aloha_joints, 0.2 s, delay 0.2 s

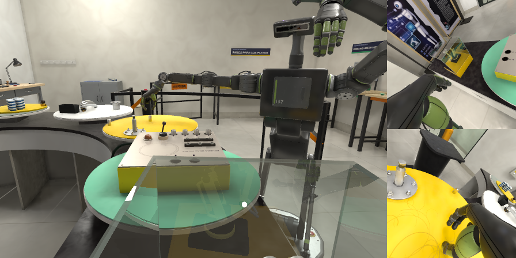R joints 90 117 -86 53 97 -58 -16, 104 -854 194, -1 1 -100, 64 -77 -1, 32, tips 15 23 124, 24 70 125, 7 70 125, -10 40 66, -21 39 60. L joints 131 28 -85 86 93 -97 58, 476 95 503, 0 0 -100, -100 0 0, 96, tips 15 12 123, 21 -106 124, 4 -106 125, -13 -107 122, -28 -104 102. Torso joints 379. Base. Camera 1272 104 464, -85 -46 -27, -47 88 0
[2.280, 0.487, -1.480, 1.500, 1.620, -1.695, 1.020, 1.00, 0.015, 0.012, 0.123, 0.021, -0.106, 0.124, 0.004, -0.106, 0.125, -0.013, -0.107, 0.122, -0.028, -0.104, 0.102, 1.577, 2.037, -1.507, 0.927, 1.693, -1.005, -0.284, 0.33, 0.015, 0.023, 0.124, 0.024, 0.070, 0.125, 0.007, 0.070, 0.125, -0.010, 0.040, 0.066, -0.021, 0.039, 0.060, 0.379, 0.000, 0.000, 0.000]

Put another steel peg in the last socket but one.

[2.280, 0.487, -1.480, 1.500, 1.620, -1.695, 1.020, 1.00, 0.015, 0.012, 0.123, 0.021, -0.106, 0.124, 0.004, -0.106, 0.125, -0.013, -0.107, 0.122, -0.028, -0.104, 0.102, 1.644, 1.964, -1.577, 0.647, 1.717, -0.974, -0.379, 0.34, 0.015, 0.023, 0.124, 0.024, 0.071, 0.125, 0.007, 0.070, 0.125, -0.010, 0.040, 0.066, -0.021, 0.039, 0.060, 0.379, 0.000, 0.000, 0.000]
